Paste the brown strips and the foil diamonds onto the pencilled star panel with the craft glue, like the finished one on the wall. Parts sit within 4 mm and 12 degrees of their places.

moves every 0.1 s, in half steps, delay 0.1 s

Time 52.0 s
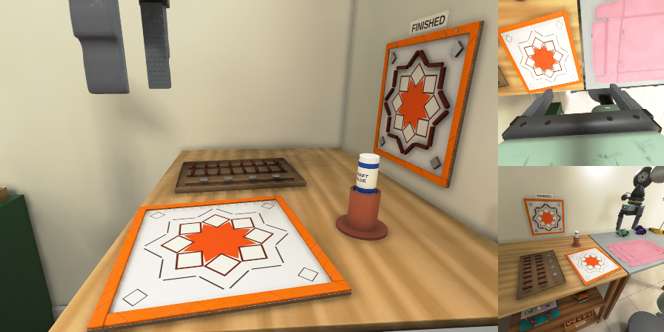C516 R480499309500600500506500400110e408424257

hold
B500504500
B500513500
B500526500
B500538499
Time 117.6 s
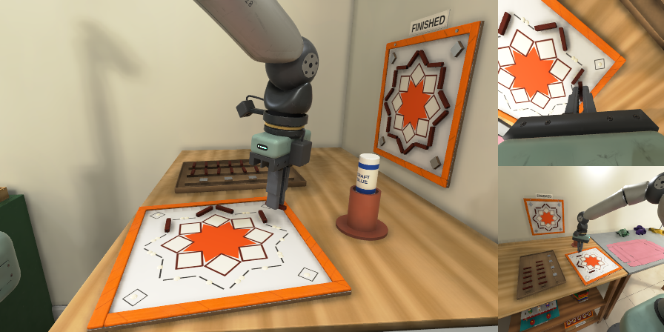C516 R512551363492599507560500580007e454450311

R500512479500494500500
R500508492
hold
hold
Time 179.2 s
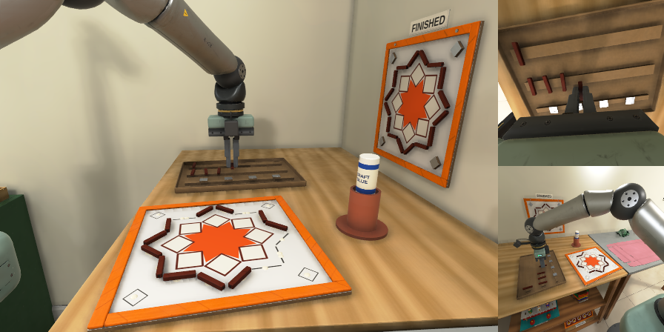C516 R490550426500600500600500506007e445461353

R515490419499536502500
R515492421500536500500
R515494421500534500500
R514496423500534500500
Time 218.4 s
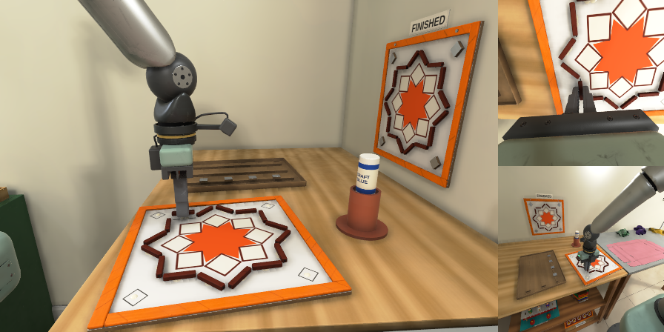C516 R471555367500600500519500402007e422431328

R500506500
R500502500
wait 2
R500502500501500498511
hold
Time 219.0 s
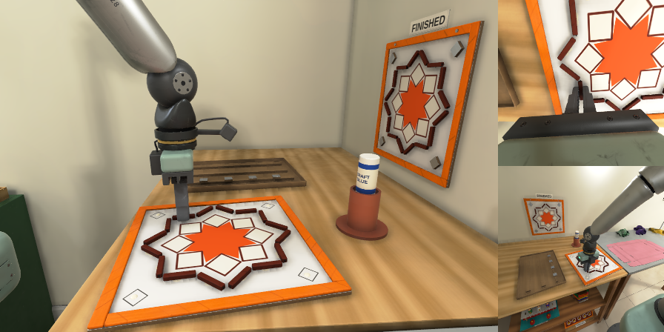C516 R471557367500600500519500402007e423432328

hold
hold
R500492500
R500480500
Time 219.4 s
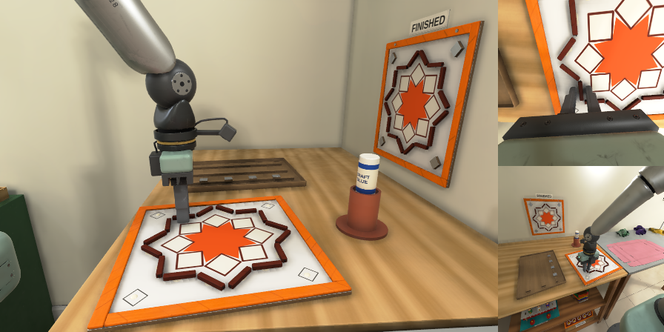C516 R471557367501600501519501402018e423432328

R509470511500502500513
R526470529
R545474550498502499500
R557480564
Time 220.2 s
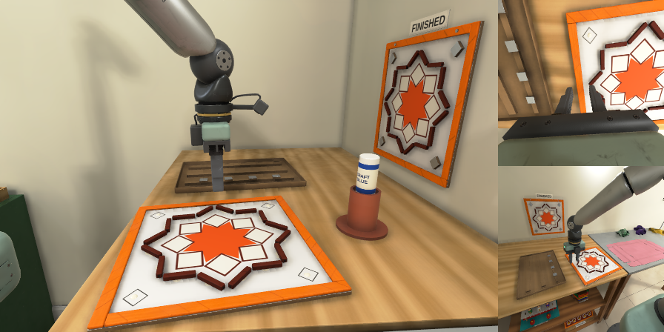C516 R487548385500600500516500401031e430438336

R565498573
R565500573503504499500
R567504574503504499500
R565506573500504500500
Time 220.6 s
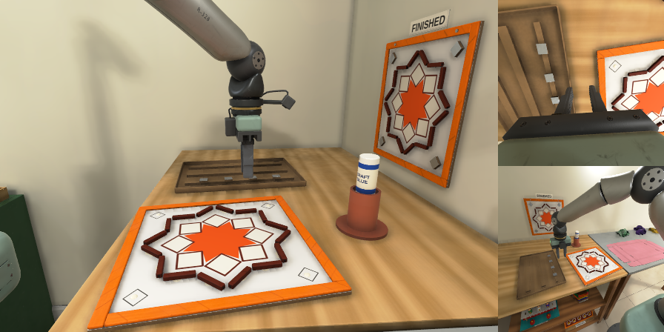C516 R501547402500600500512500401031e440451346

R559510567500504500500
R548514553501504498500
R535514536
R519514521
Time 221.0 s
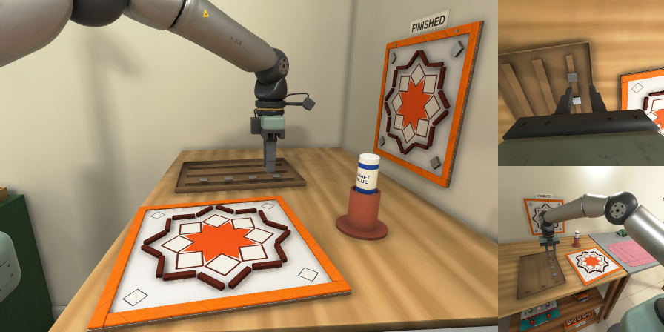C516 R513550416500600499509499400031e449469357

R510510509
hold
hold
hold
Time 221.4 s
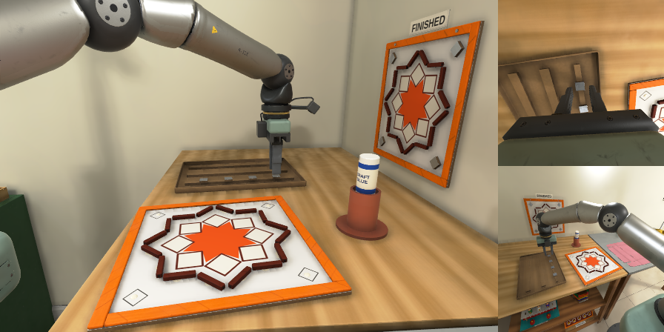C516 R516552419500600500509500400031e451475359

R500500500
hold
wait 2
R499512502
R499524504
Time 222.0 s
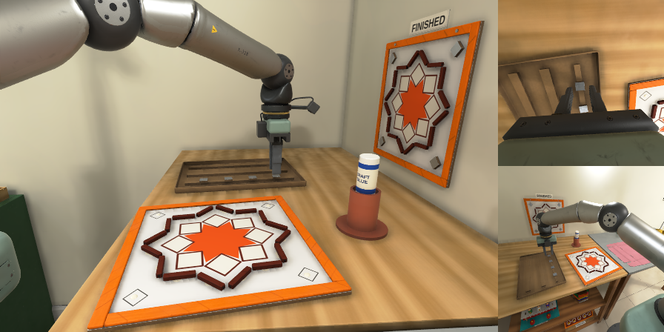C516 R516552419500600500509500400031e451475359

R497522503
hold
R500502500
hold
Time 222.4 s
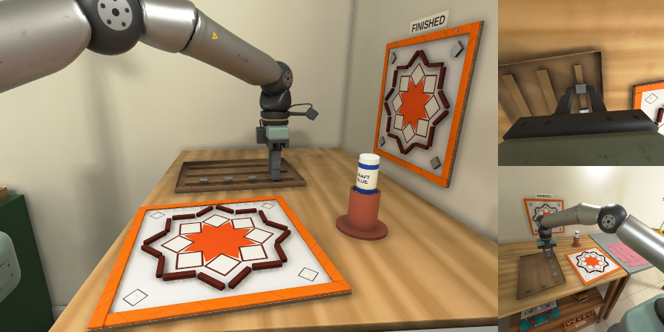C516 R516555419500600500509500400031e451476360

R500500500502500501497
hold
R500500500500500500497
hold
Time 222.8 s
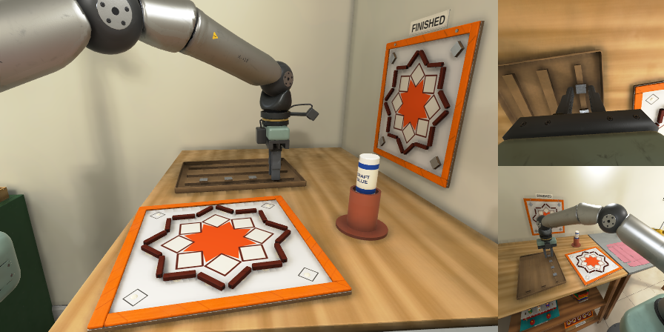C516 R516555419500600501509501400028e451476359

R500500500500500500497
hold
R502500501500500500497
hold
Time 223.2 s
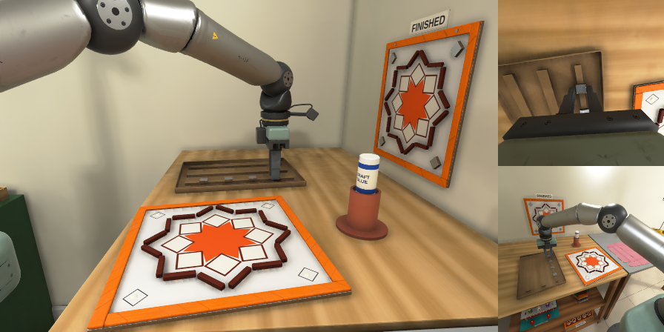C516 R516556419500600500509500400022e451476359

R500500500500500500497
hold
R500500500500500500497
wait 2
R500488500500500500497
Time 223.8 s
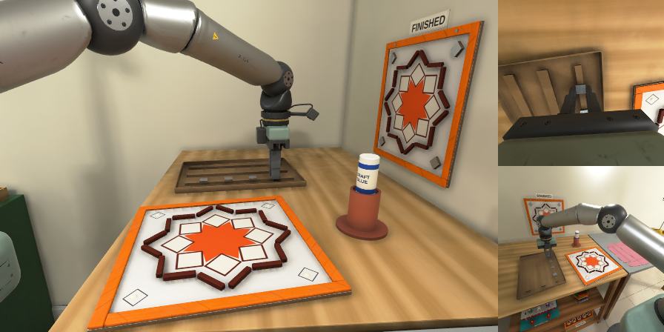C516 R516555419500600500509500400019e451476359

R499476496500498500500
R496470478500490500500
R492472460498482499500
R491478449500472500500
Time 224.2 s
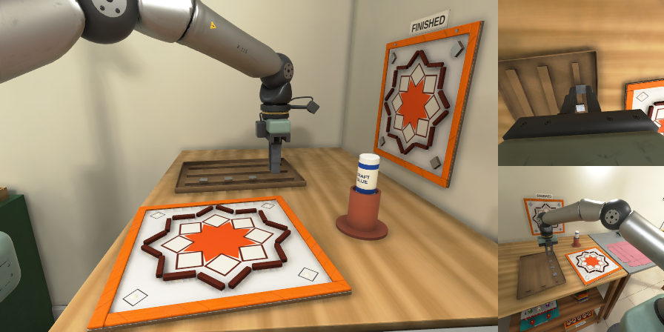C516 R516551416500600500514500401018e450472358

R490486446499466502500
R490492444500464500500
R489494448500464500500
R491496449500464500500
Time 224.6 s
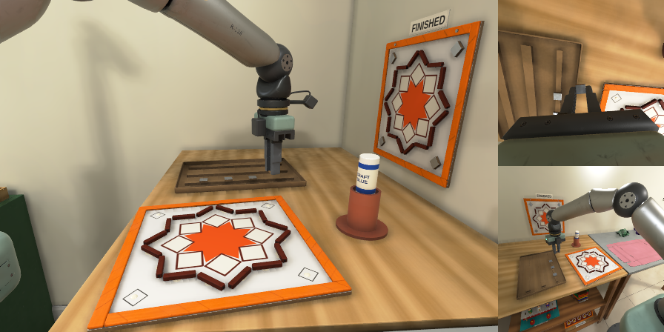C516 R513548404500600500539500408018e449461349

R493500450498464499500
R490502451500464500500
R490504451499466502500
R491508449499466502500
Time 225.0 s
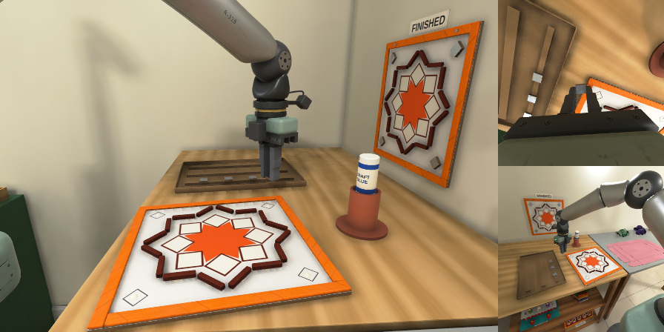C516 R511548393500600500563500422018e447454340

R493512450500466500500
R493514456500470500500
R494516465500476500500
R495516477500486500500
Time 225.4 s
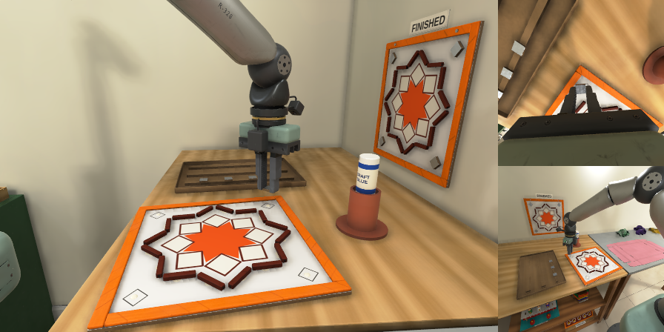C516 R510551383500600500580500440018e447450333

R496514486498494499500
R500510494
hold
hold
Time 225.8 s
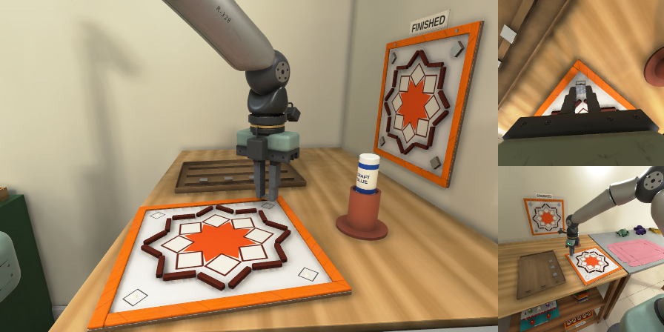C516 R509553380501600500583499444018e448449331

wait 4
R499512502502498501500
R497522501
R500522500499500502500
R500512500
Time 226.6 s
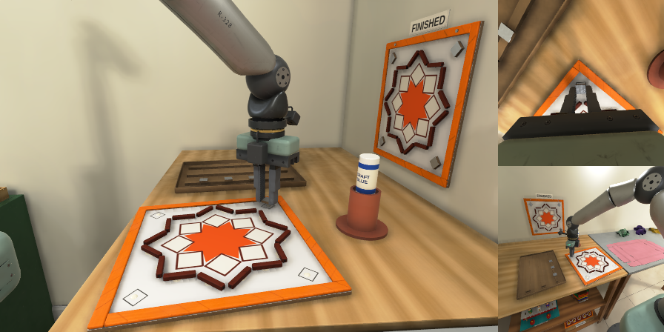C516 R509556380500600500583500444018e449450331

hold
R500502500
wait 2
R500502500500500500508
hold
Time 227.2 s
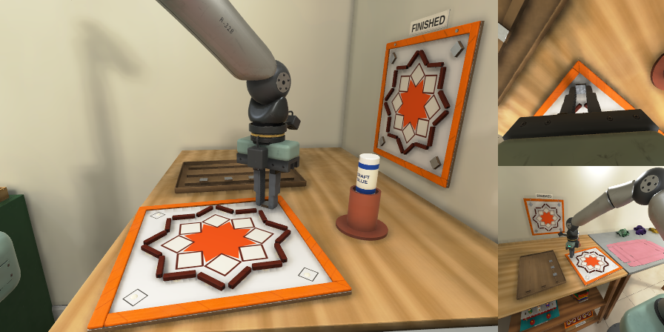C516 R509557380500600500583500444018e449451332

hold
hold
R500492500
R500480500
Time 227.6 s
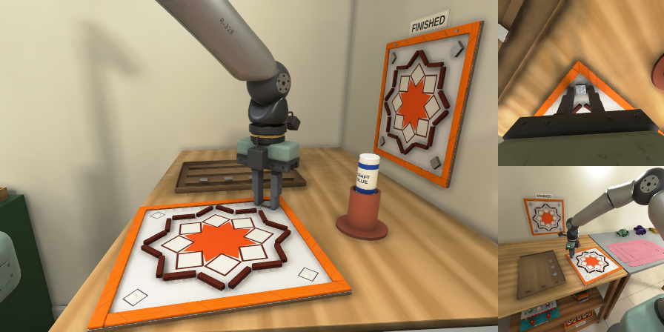C516 R509557380500600500583500444026e449451332

R498470512500494500505
R495466534500486500500
R491470549500476500500
R488478557500468500500
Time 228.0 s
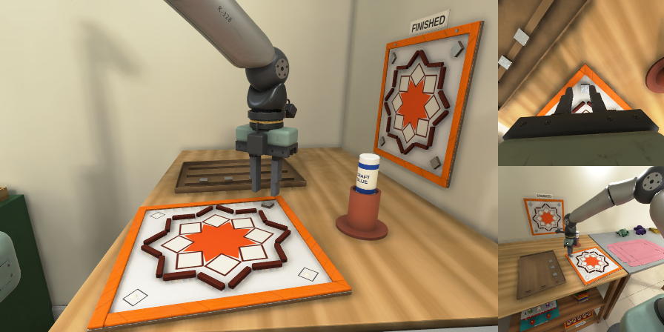C516 R508551385500600500587500450031e448450332

R490484558501464498500
R490490558501462498500
R489494553500464500500
R489498553500464500500
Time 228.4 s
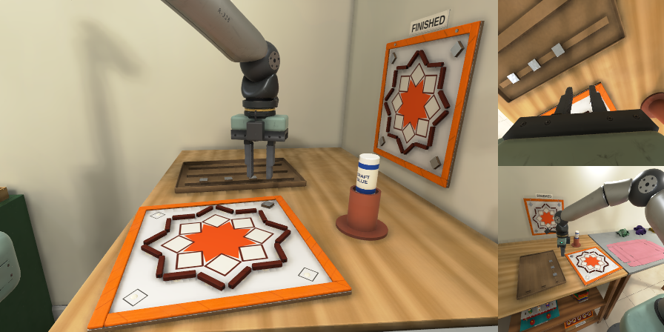C516 R506548397500600500597500476031e448452337

R489502553500462500500
R491506556500462500500
R493510550500468500500
R493512542500474500500
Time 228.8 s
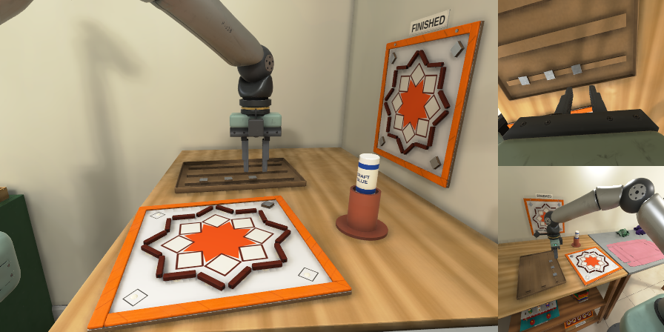C516 R504548410500600500600500504031e450458343

R494516532500480500500
R495516522500488500500
R499512510
hold
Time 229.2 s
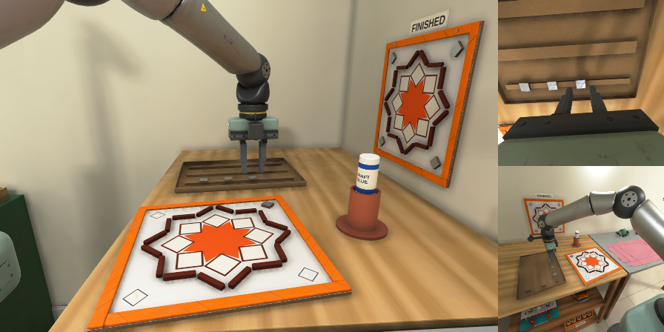C516 R503551416500600500599500517031e451463347

R500502500
hold
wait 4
R499514502501498498500
R499524502501496498500
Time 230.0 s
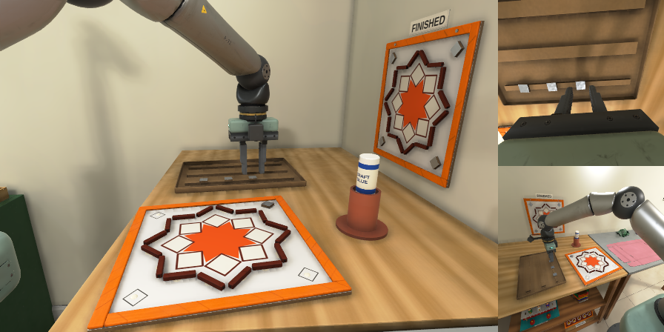C516 R503552416500600500599500517031e451463348

R499520502
R500508500
hold
hold
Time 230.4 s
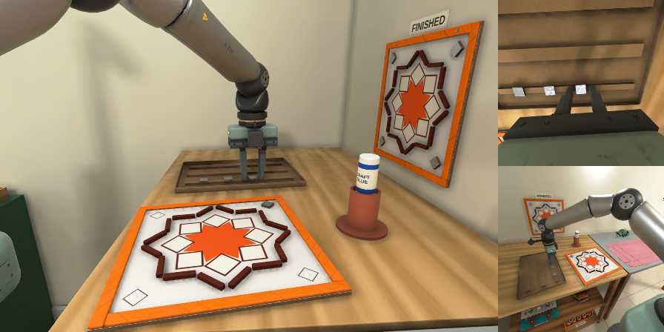C516 R502556416501600500598499519031e452464348

R500500500500500500497
hold
R500500500500500500497
hold
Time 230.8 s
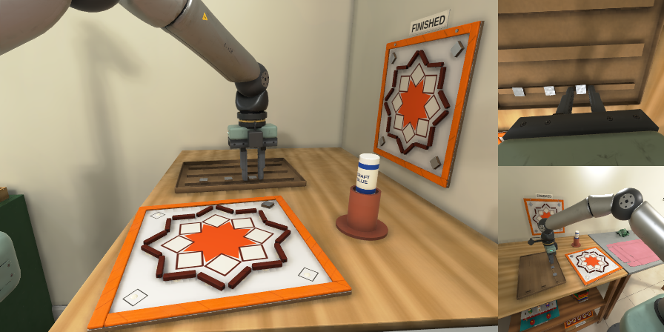C516 R502556416501600500598499519025e452464348

R500500500500500500497
hold
R500500500500500500497
hold
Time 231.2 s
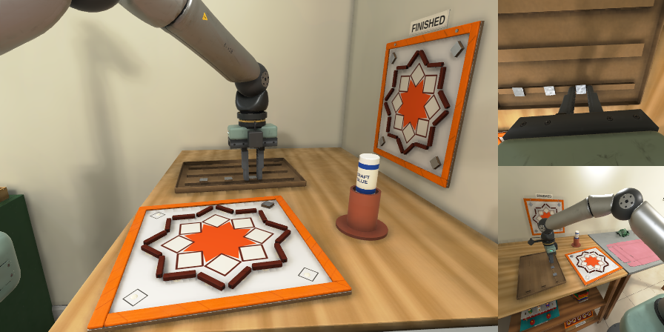C516 R502556416501600500598499519019e452464348

R500500500500500500497
hold
R500500500500500500497
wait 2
R500488500500500500497
R497476497
R481472481500494500500
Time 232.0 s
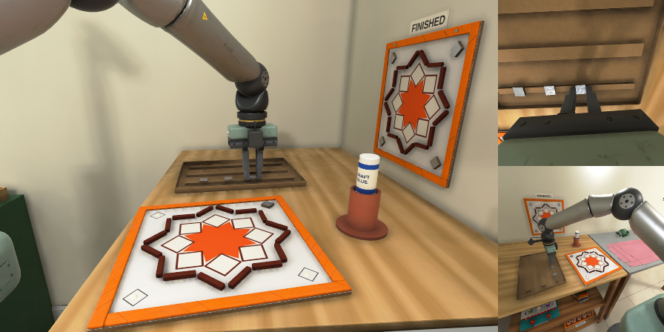C516 R502555416501600500598499519018e452464348

R463474463499486502500
R450478446499476502500
R440484437500470500500
R437490434500468500500
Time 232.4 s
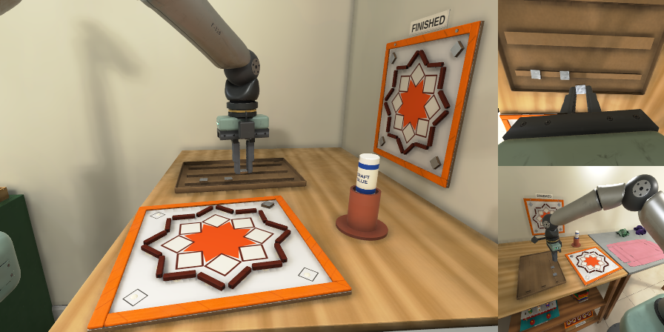C516 R495549409500600500596500529018e448454341

R437494434500466500500
R440498437499466502500
R440498437499466502500
R440502437500468500500
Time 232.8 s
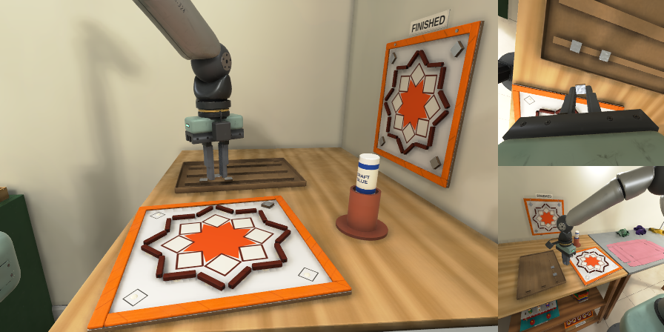C516 R481548394500600500585499552018e440442329

R438504436500468500500
R440508439497466501500
R441512440497468501500
R449516448500474500500
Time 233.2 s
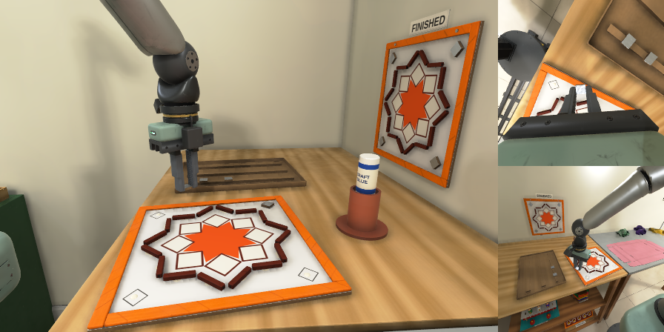C516 R468549380500600500569500572018e431433320

R461518458500480500500
R477518474499488502500
R487514488499494502500
hold
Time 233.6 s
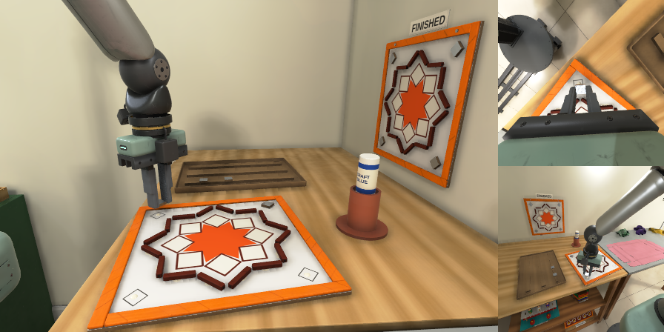C516 R459552371500600500557500582018e426430315

R498502499
hold
hold
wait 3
R503512499
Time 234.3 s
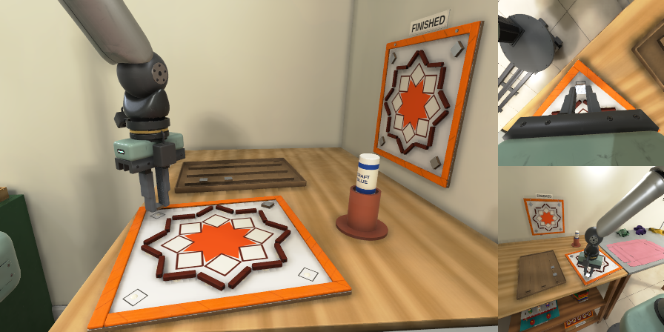C516 R458553370500600500556500583018e426430315

R503522499
R500520500
R500510500
R500504500
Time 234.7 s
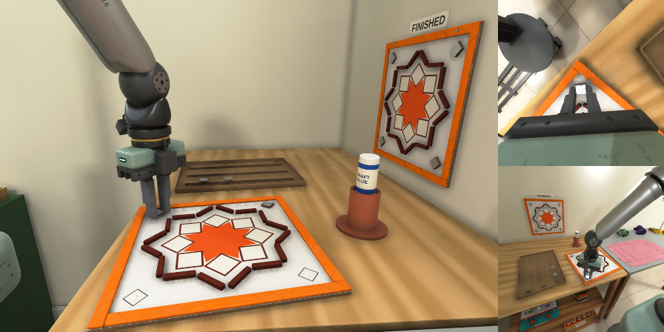C516 R459557370500600500556500583018e429432316

R500502500
hold
hold
R500502500500500500508
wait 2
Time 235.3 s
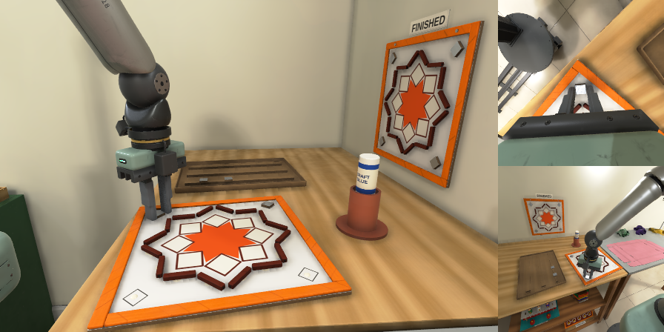C516 R459557370500600500556500583027e429432317

hold
R500492500
R500480500
R507470511500496500505
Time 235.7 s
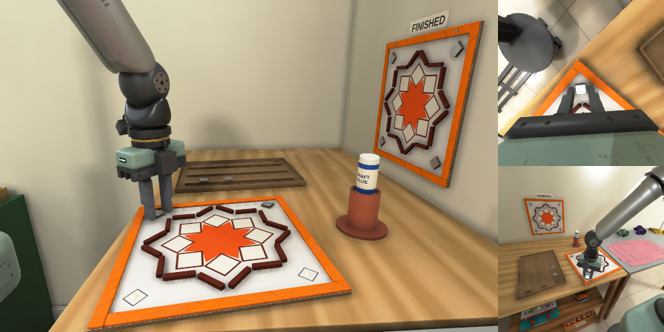C516 R459556370500600500556500583026e429432316

R519468531500490500500
R531474548500482500500
R536480558500474500500
R539484563500468500500
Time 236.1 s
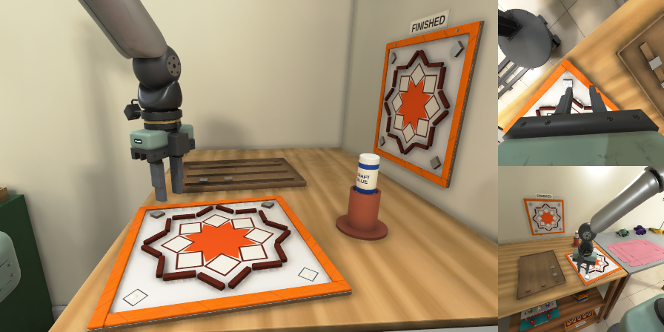C516 R464550378500600500547500588031e430432317

R539488563500468500500
R540494561501468498500
R538496560501468498500
R536498560500468500500
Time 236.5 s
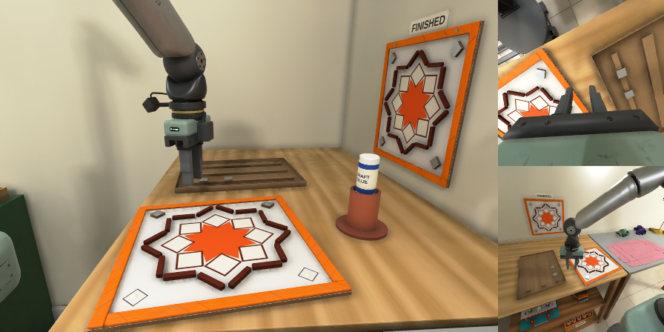C516 R472548392500600500524500597031e439439322

R538500560500468500500
R538502558502470501500
R538506558502470501500
R535512555501472498500
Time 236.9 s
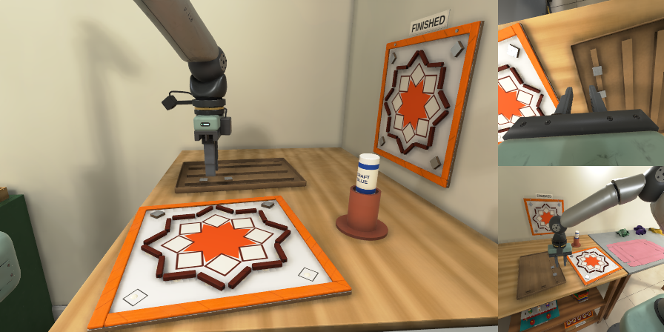C516 R481548405500600500500500600031e448448329

R527516546501476498500
R519514531501484498500
R513514519500492500500
R505510510500496500500
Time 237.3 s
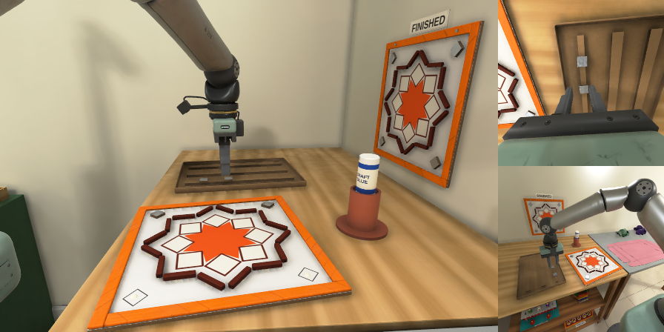C516 R486551414500600500484500599031e453457336

R503506503
hold
hold
hold
hold
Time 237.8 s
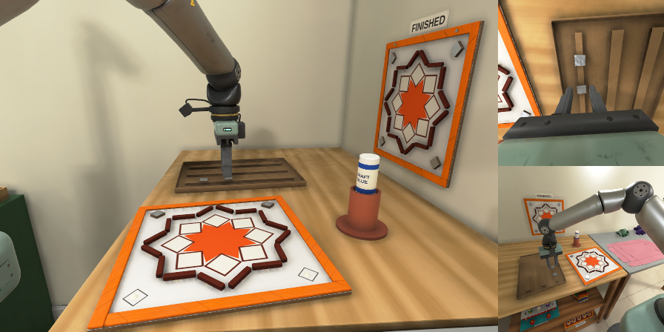C516 R487552415500600500483500599031e454459337

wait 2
R499512502
R499522502
R499518502
R499508502
